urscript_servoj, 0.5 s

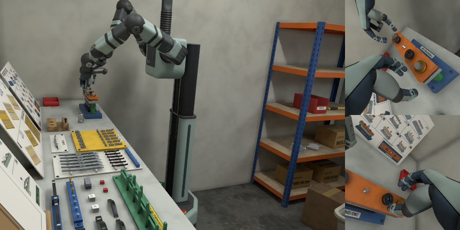R joints 145 -10 29 125 35 7 43, 465 -109 172, 0 0 -100, 94 -33 1, 41, tips 13 13 104, 20 66 105, 5 67 105, -8 34 56. L joints 121 20 33 95 1 -30 -88, 499 54 147, 1 0 -100, -2 100 0, 42, tips 13 -12 104, 20 -67 106, 5 -67 106, -8 -33 55. Torso joints 801. Base. Camera 734 1626 470, -41 -87 -26, -91 41 8
servoj([2.5341, -0.1779, 0.5030, 2.1761, 0.6116, 0.1305, 0.7464]) # right
rq_move(125) # right
set_thumb([0.013, 0.013, 0.104]) # right
set_index([0.020, 0.066, 0.105]) # right
set_middle([0.005, 0.067, 0.105]) # right
set_ring([-0.008, 0.034, 0.056]) # right
servoj([2.1077, 0.3507, 0.5776, 1.6525, 0.0207, -0.5262, -1.5427]) # left
rq_move(122) # left
set_thumb([0.013, -0.012, 0.104]) # left
set_index([0.020, -0.067, 0.106]) # left
set_middle([0.005, -0.067, 0.106]) # left
set_ring([-0.008, -0.033, 0.055]) # left
set_torso([0.801])
set_base([0.000, 0.000, 0.0000])

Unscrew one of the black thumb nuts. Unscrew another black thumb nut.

servoj([2.5352, -0.1774, 0.5033, 2.1777, 0.6113, 0.1309, 0.7466]) # right
set_thumb([0.013, 0.012, 0.105]) # right
set_ring([-0.009, 0.034, 0.056]) # right
servoj([2.0652, 0.0578, 0.5310, 1.3262, -0.1586, -1.1412, -1.9505]) # left
rq_move(121) # left
set_thumb([0.012, -0.012, 0.104]) # left
set_ring([-0.008, -0.033, 0.056]) # left
